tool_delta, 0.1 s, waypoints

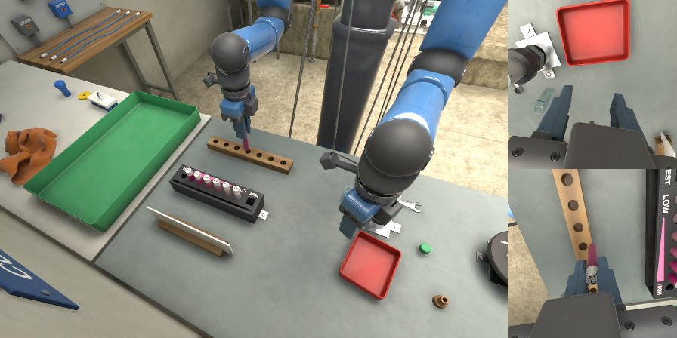R -71 484 500, 1 100 0, -44 0 -90, 15. L 166 484 220, 0 100 0, -80 0 -60, 50. Base. Camera 624, -7 79 60, 100 9 0

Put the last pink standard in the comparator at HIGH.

R442544496500499500497 L500500500500500500500 B500500500
